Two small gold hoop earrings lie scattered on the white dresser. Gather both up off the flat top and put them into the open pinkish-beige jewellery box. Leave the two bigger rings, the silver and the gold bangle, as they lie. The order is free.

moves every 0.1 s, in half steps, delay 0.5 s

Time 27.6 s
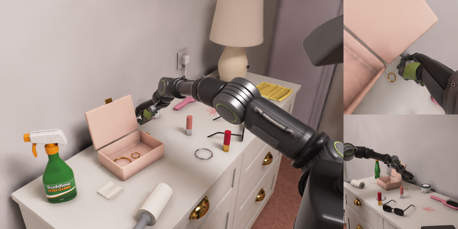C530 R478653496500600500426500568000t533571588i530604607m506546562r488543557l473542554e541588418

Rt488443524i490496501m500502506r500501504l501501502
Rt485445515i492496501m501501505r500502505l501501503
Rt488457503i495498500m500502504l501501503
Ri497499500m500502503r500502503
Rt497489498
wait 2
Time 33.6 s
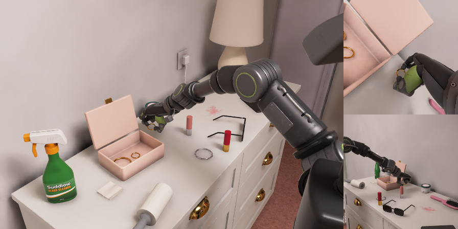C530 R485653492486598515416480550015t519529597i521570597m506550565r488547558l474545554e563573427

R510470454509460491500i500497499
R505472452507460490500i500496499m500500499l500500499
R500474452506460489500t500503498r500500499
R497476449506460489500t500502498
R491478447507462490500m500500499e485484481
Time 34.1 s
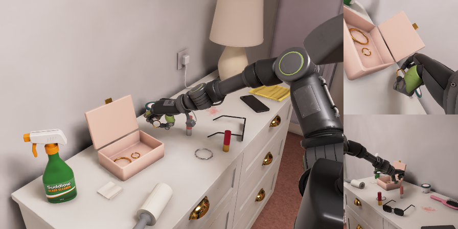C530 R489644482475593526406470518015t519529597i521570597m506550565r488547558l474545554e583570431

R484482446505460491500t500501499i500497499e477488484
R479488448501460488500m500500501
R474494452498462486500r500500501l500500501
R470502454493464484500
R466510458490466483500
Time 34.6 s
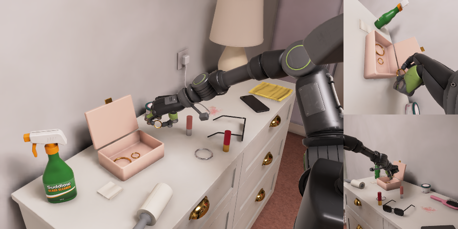C530 R490637470474594524404478483014t518530597i520570598m506550564r488547558l474545553e581565426

R463516466487466482500
R463526473485468481500
R467534480483470481500
R476538485487476486500
R485534491491482491500i500496499
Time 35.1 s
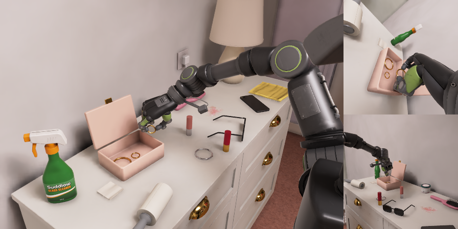C530 R484636458478597514413488452014t518530597i520570598m506550565r488547558l474545554e570566424

R494524496496488495500t501502498i501496499r500500499
R499510498m500500499l500500499
Rt500501499
Ri500497499
R501498497m500500501r500500501l500500501
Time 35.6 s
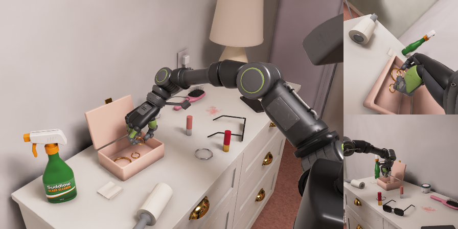C530 R476644452492600499427493432014t518530597i520570598m506550565r488547558l474545554e553582426

R501502497
R501522497
R501546497499500503500
R500560500
R500560500
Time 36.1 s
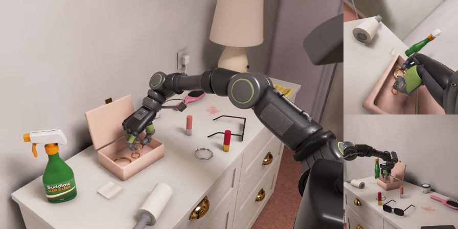C530 R476646452493600497429493430014t519530597i521570598m506550564r488547558l474545553e551584427

R501546497
R501530497
R501512497
hold
hold
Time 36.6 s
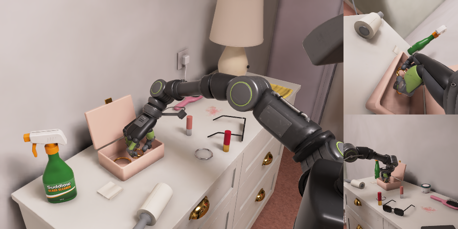C530 R475656452492600496429492430014t518530597i520570598m506550565r488547559l474545554e550590428

hold
Rt500500499i500498499
Rt500500499i500499500
Rt500499500i500501500
Rt500498500i500502500
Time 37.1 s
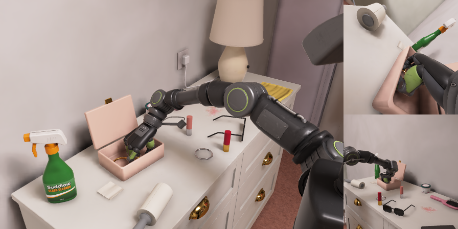C530 R475662452492600496429492430014t518530597i520570598m506550565r488547559l474545554e550592429

Rt500497501i500503500
Rt500495501i499506500m500500501r500500501l500500501
Rt500497500m500500503r500499503l500499502
Rm500500504r500499504l500499503
Ri500501500m500500504
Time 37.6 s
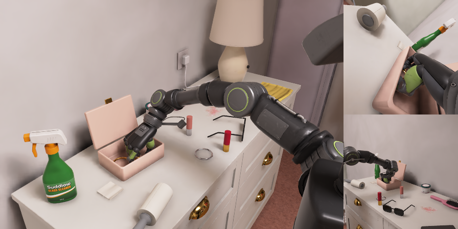C530 R475662452492600496429492430015t518529597i520570598m506550565r488547559l474545554e550592429

Rr500500502l500500502
R501486497
R501462497m500500501
R502436486504500505500t500495500i499504499
R506422464508500512500
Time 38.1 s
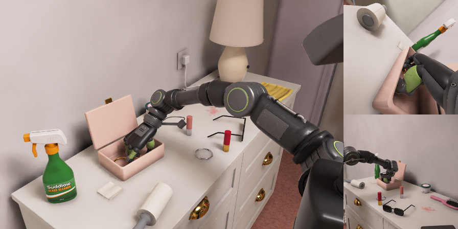C530 R475662452492600496429492430023t518525597i519576598m506550568r488546562l474544556e550592429

R510418440512502517500e557398476
R516422420514502522500e574394469
R523434410514502522500i500501500
R526446407514500520500
R523458419509500516500
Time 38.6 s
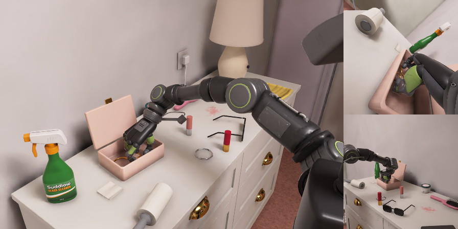C530 R475653450490599498429492430026t518522597i519578598m506550571r488546563l474544558e554582428

R518470439507500510500
R512482459502500505500
hold
hold
R499500498500500500500
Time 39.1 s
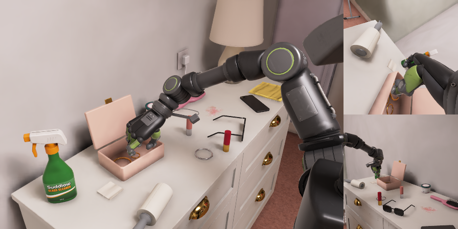C530 R480637431472596510430487430029t518520597i519581597m506550571r488546563l474544558e573561420

hold
hold
hold
hold
hold
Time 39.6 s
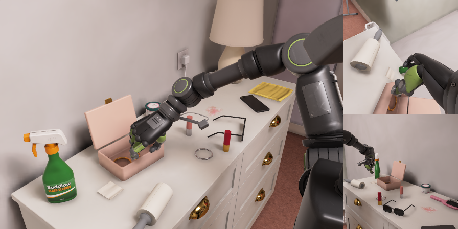C530 R482634425469594512430486430030t518520597i519581597m506550571r488546563l474544558e577559419

hold
hold
hold
hold
hold
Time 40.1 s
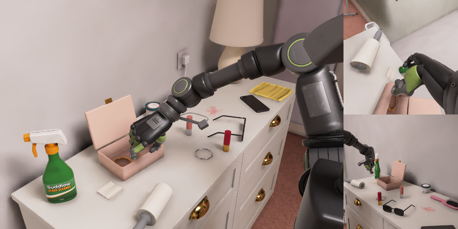C530 R482634425469594512430486430030t518520597i519581597m506550571r488546563l474544558e577559419

hold
hold
hold
hold
hold
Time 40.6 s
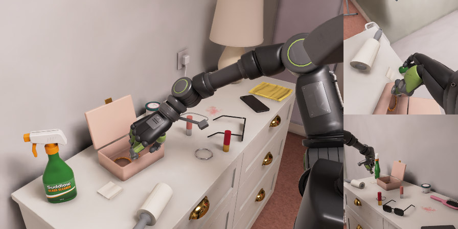C530 R482634425469594512430486430030t518520597i519581597m506550571r488546563l474544558e577559419

done
